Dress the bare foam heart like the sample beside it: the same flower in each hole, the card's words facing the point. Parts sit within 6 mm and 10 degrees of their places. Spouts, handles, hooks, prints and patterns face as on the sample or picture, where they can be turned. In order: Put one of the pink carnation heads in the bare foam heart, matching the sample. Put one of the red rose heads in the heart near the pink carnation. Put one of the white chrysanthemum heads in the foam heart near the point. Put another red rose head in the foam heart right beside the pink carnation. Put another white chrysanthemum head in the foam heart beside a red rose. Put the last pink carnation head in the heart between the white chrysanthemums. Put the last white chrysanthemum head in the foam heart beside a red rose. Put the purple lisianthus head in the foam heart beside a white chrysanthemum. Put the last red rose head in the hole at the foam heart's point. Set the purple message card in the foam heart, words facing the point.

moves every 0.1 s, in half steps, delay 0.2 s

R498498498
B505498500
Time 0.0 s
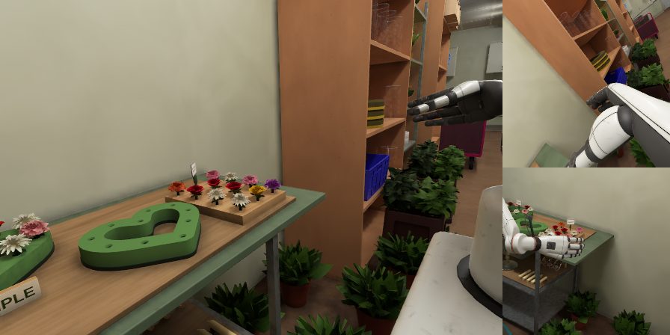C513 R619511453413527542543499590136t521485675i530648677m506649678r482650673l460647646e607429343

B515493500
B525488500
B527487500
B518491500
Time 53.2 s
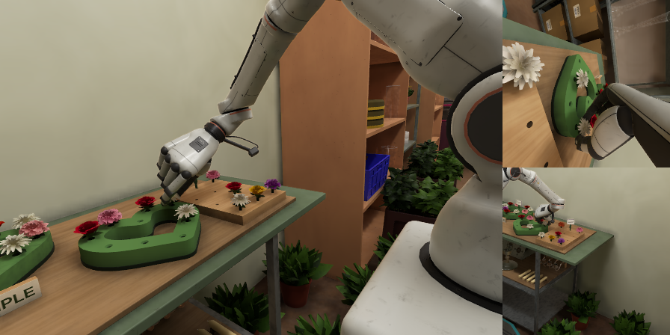C513 R445559432441578522466500406023t520536676i522596678m509564589r485561580l469560572e538448380

Rt500498500i500502500
Rt500495500i500506500m500499503r500499502l500499502
Rt501493500i500508500m500499508r500500505l500500504
Rt502495500i500506500m500497510r500497508l500498505
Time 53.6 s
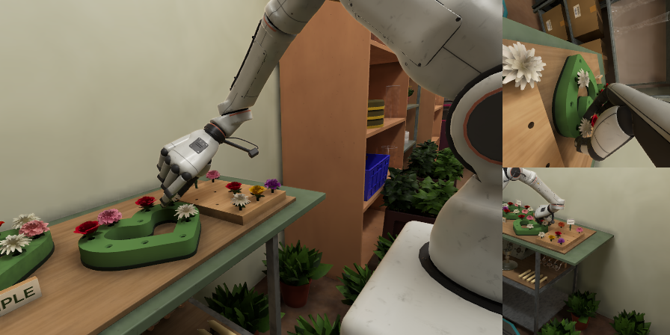C513 R445560432441578522466500406027t520533676i522598678m509564589r485561580l469560572e538448380

Rt501498500m499498510r500499504l501497508
R502494500m499500508r501496506
R502466504500502500500m500501506r500498507l501500504
R506438512500504500500r500498505l501500502
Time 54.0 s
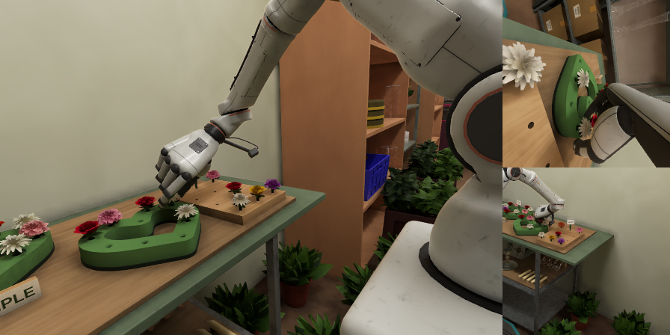C513 R445560432441578522466500406034t521527676i522605678m509561601r486559587l469556580e538448380

R513432538502508500500r500500503l501500502
R522442567500514502500r500501501
R528458587500518502500r500501501l501499501
R530474595502520502500l500499501
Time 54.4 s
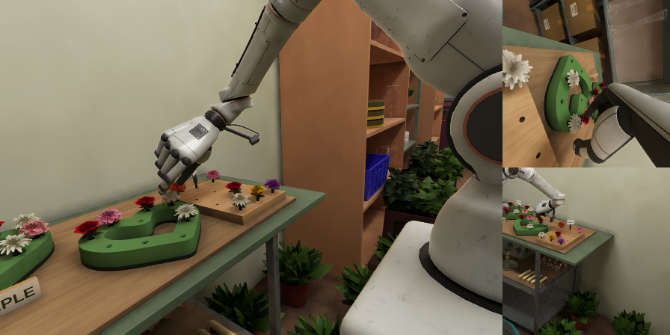C513 R447548438442578525461501408035t521527676i522605678m509562605r486556593l470556583e542444378

R530482595502520502500
R530484595502522502500
R530484597502524502500
R530486597502524500500
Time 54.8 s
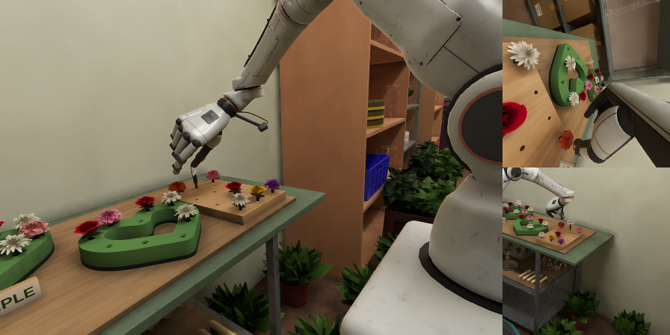C513 R454542459445577533448500414035t521527676i522605678m509562605r486557594l469555585e545449385

R530490597504524500500
R530498593504522502500
R528516585502520502500
R522536571502516502500
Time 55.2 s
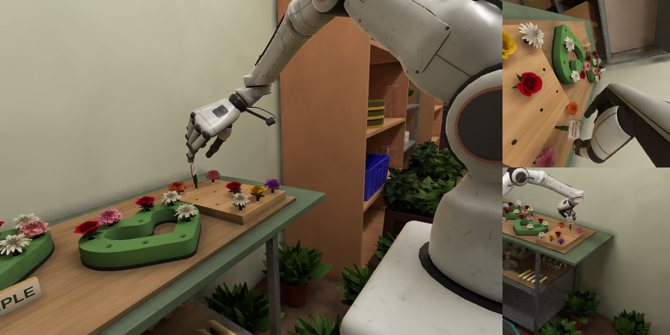C513 R461540481452577542434500425035t521527676i522605678m509562605r486557594l469555585e548455392

R513550546504512502500
R506546518504508500500
R502528502
R500510498
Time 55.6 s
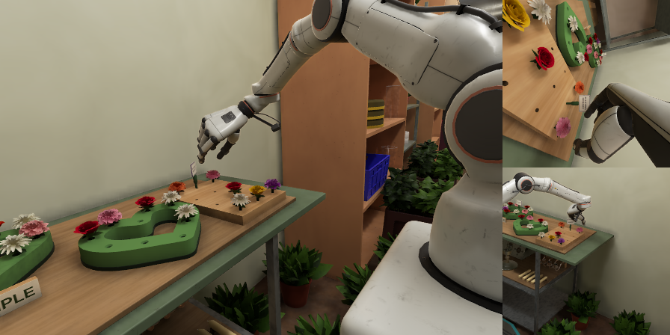C513 R465548495455576547427499432035t521527676i522605678m509562605r486557594l469555585e548464398

hold
hold
hold
hold
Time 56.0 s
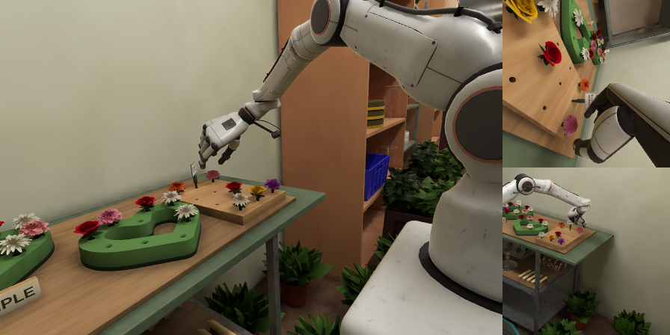C513 R465551495456576548426500433035t521527676i522605678m509562605r486557594l469555585e548464398

hold
R498498496
hold
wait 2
R498514498
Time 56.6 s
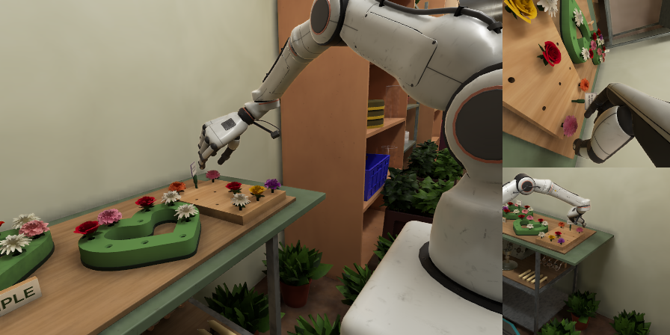C513 R465551495456576548426501433035t521527676i522605678m509562605r486557594l469555585e548464398

R496530500
R496536500
R500530500t501503500i500498500
R502522498t501502500i500499500
